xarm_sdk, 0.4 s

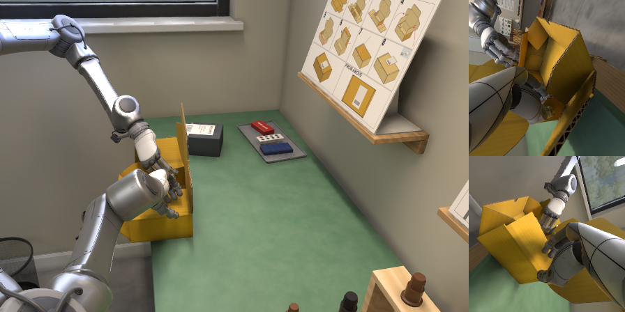R 545 -44 904, 48 20 -85, 1 97 23, 37, tips 14 25 134, 25 79 136, 6 77 135, -11 77 131. L 570 174 847, 61 -9 -78, 14 99 0, 2, tips 17 -40 134, 25 -58 135, 6 -57 135, -11 -55 130. Base. Camera 445 -803 1495, 28 82 -51, 95 -30 3
right.set_servo_cartesian([544.8, -43.9, 904.2, 164.9, 28.0, 172.2])
right.set_gripper_position(301)
right.move_thumb(14.3, 24.9, 134.2)
right.move_index(25.3, 78.7, 135.9)
right.move_middle(6.4, 77.0, 135.0)
right.move_ring(-10.9, 77.0, 131.3)
left.set_servo_cartesian([570.5, 174.0, 846.9, -179.6, 38.4, 172.3])
left.set_gripper_position(13)
left.move_thumb(16.8, -39.7, 133.9)
left.move_index(24.8, -58.1, 135.4)
left.move_middle(6.0, -56.8, 134.6)
left.move_ring(-10.9, -55.4, 130.4)
base.move(0.0, 0.0, 0.0)

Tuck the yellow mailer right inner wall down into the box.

right.set_servo_cartesian([544.9, -44.1, 902.6, 164.9, 27.9, 172.0])
right.set_gripper_position(323)
right.move_thumb(14.2, 24.7, 133.8)
right.move_index(25.6, 82.8, 136.5)
right.move_middle(6.5, 77.3, 135.0)
left.set_servo_cartesian([570.6, 174.0, 846.2, -179.7, 38.3, 172.2])
left.set_gripper_position(120)
left.move_thumb(15.7, -32.0, 134.0)
left.move_index(24.8, -66.6, 135.3)
left.move_middle(6.0, -66.5, 135.5)
left.move_ring(-10.9, -65.9, 130.4)
base.move(-0.1, -0.1, 0.0)
